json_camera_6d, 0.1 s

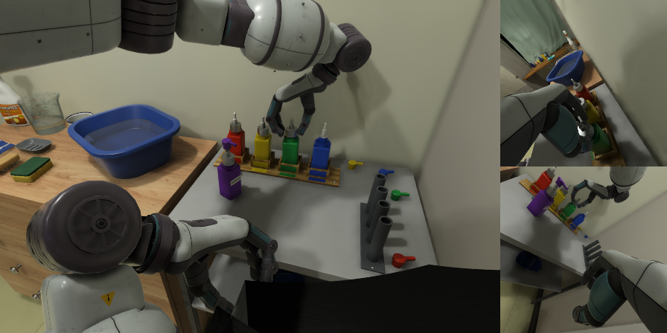R -12 186 428, 37 85 38, 68 -52 52, 50, tips 22 23 154, 30 93 155, 6 93 154. L 116 -109 801, 2 83 56, 98 9 -17, 34, tips 21 -30 153, 30 -85 155, 6 -85 154. Base. Camera 1306, -2 -82 -57
{"right": {"position": [-0.012, 0.186, 0.428], "rotation": [-0.638, -0.067, 0.767, 0.678, -0.521, 0.518], "gripper": 0.050, "thumb": [0.022, 0.023, 0.154], "index": [0.030, 0.093, 0.155], "middle": [0.006, 0.093, 0.154]}, "left": {"position": [0.116, -0.109, 0.801], "rotation": [0.190, -0.557, 0.809, 0.982, 0.087, -0.170], "gripper": 0.034, "thumb": [0.021, -0.030, 0.153], "index": [0.030, -0.085, 0.155], "middle": [0.006, -0.085, 0.154]}, "base": [0.000, 0.000, 0.000]}

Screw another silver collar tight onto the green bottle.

{"right": {"position": [-0.012, 0.186, 0.428], "rotation": [-0.638, -0.067, 0.767, 0.678, -0.521, 0.518], "gripper": 0.050, "thumb": [0.022, 0.023, 0.154], "index": [0.030, 0.092, 0.155], "middle": [0.006, 0.094, 0.154]}, "left": {"position": [0.117, -0.109, 0.801], "rotation": [0.190, -0.555, 0.810, 0.981, 0.088, -0.171], "gripper": 0.034, "thumb": [0.021, -0.031, 0.153], "index": [0.030, -0.085, 0.155], "middle": [0.006, -0.085, 0.154]}, "base": [0.000, 0.000, 0.000]}
